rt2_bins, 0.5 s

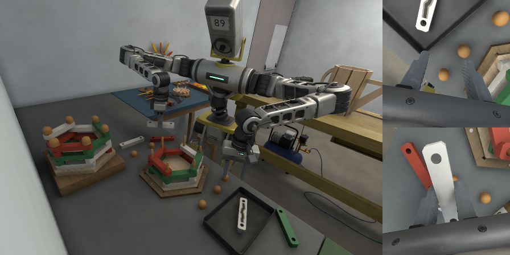R 350 -143 130, -1 -1 -100, 83 56 -1, 24. L 437 259 109, 0 0 -100, 39 -92 0, 50. Base. Camera 956 367 553, -76 -43 -48, -53 84 9

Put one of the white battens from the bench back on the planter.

0 158 203 148 128 128 164 255 132 218 108 128 127 145 140 128 128 128
